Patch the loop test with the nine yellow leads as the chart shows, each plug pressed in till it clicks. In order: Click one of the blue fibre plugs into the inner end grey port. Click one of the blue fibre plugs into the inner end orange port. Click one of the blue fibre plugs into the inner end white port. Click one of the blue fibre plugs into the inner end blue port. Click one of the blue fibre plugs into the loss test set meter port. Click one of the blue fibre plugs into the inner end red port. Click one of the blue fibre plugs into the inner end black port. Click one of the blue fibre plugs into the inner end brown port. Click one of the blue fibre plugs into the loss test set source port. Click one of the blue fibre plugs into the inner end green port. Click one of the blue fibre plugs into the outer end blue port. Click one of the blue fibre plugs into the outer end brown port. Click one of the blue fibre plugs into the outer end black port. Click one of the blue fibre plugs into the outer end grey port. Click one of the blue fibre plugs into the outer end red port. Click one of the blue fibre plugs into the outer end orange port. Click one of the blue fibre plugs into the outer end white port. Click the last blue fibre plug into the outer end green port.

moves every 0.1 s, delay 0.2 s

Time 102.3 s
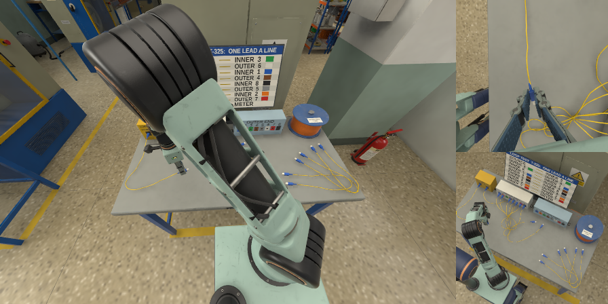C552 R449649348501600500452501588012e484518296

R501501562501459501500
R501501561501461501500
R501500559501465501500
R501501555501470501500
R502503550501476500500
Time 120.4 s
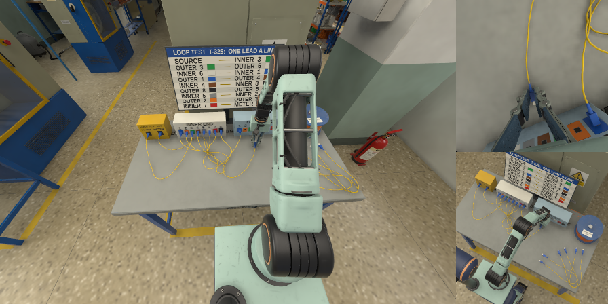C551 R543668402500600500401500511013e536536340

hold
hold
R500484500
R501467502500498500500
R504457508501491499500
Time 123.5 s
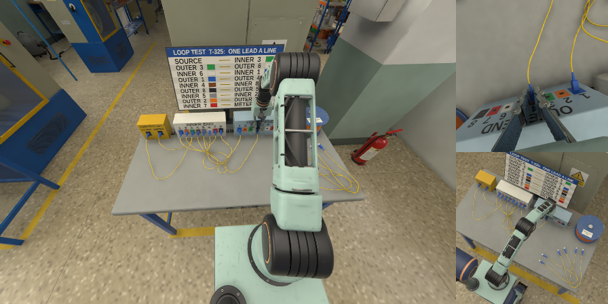C551 R545655418500600502400500494012e538541342

hold
R500499499500499500510
R500499499500499500509
hold
hold
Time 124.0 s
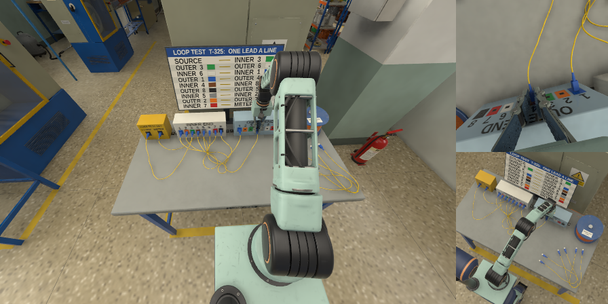C552 R545655418500600502400500493016e538540342

hold
hold
R508489492500499500506
R517479485500497500500
R534482478500492500500
R547493475499486500500
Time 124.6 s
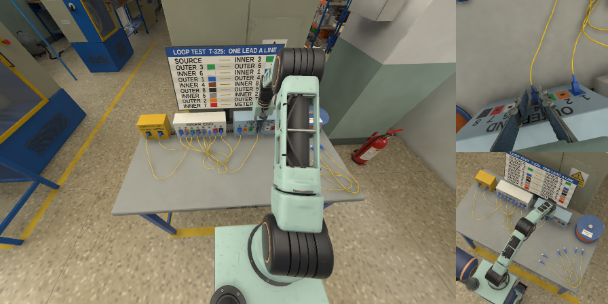C552 R547652415500600502400501492026e539538340

R555500474499481500500
R557500472499479500500
R554500472499479500500
R554500473499478500500
R554500474499478500500
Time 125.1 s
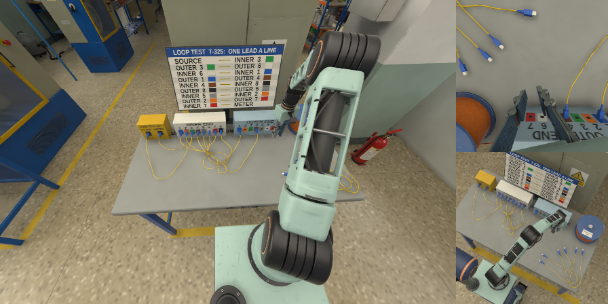C551 R574649401500600501408500462027e553530332

R552500474499480500500
R545500477500484499500
R539500480500487499500
R530500485500490499500
R522500490499494500500
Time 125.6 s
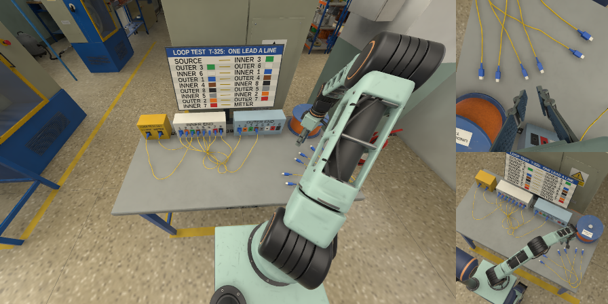C551 R602649387500600501429500430027e572529322

R512500494499497500500
hold
R500500500
hold
hold
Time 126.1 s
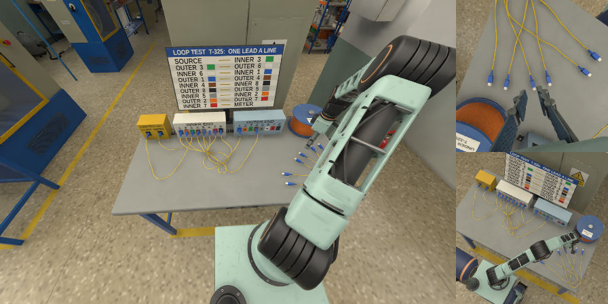C551 R608649384499600500433500426027e576529320

hold
R500516498
R501531495500499500500
R501538495
R501533497501499499500
R500525499
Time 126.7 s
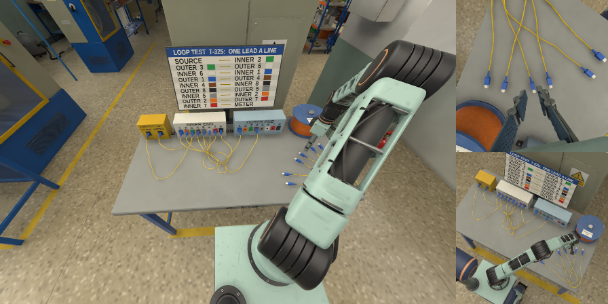C551 R609656383499600500434499425027e577532322

R500516500500500500473
R500507500
hold
hold
hold
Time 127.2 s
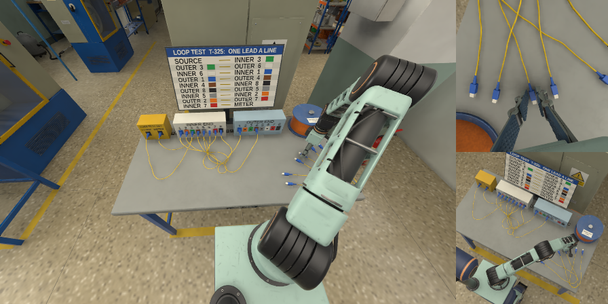C552 R609668382500600500434500425015e579538325

hold
hold
hold
R500487500
R499473502500502500500
